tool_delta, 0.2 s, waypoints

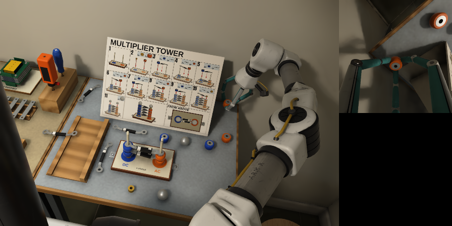R 306 813 812, -17 97 17, -97 -13 -20, 28, tips 0 -19 199, 17 11 199, -18 11 199. Base. Camera 870, 6 74 67, 100 -9 0

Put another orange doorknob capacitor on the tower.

R503505426498504482486t500510497i488492496m512492496
